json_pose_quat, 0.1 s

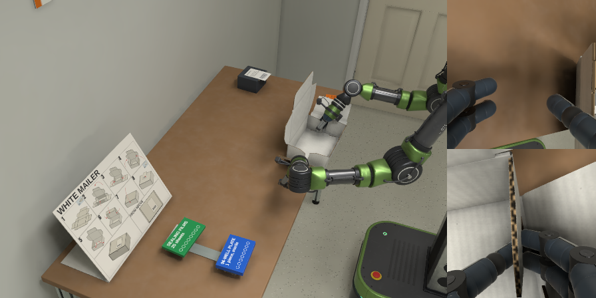R 555 -116 805, 41 -7 -91, -17 -99 0, 0, tips 0 -8 144, 12 6 146, -12 5 146. L 577 297 865, 38 -45 -81, -9 -89 46, 46, tips 0 32 145, 12 -31 147, -12 -31 147. Base. Camera 285 1591 2063, 30 -71 -63, -92 -39 0
{"right": {"position": [0.555, -0.116, 0.805], "rotation": [0.019, 0.973, -0.084, 0.215], "gripper": 0.000, "thumb": [0.000, -0.008, 0.144], "index": [0.012, 0.006, 0.146], "middle": [-0.012, 0.005, 0.146]}, "left": {"position": [0.577, 0.297, 0.865], "rotation": [0.239, 0.950, 0.003, 0.200], "gripper": 0.046, "thumb": [0.000, 0.032, 0.145], "index": [0.012, -0.031, 0.147], "middle": [-0.012, -0.031, 0.147]}, "base": [0.000, 0.000, 0.000]}

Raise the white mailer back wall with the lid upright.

{"right": {"position": [0.557, -0.116, 0.806], "rotation": [0.018, 0.980, -0.084, 0.179], "thumb": [0.000, 0.018, 0.127], "index": [0.012, -0.019, 0.132], "middle": [-0.012, -0.014, 0.136]}, "left": {"position": [0.577, 0.298, 0.865], "gripper": 0.045, "thumb": [0.000, 0.032, 0.146]}}
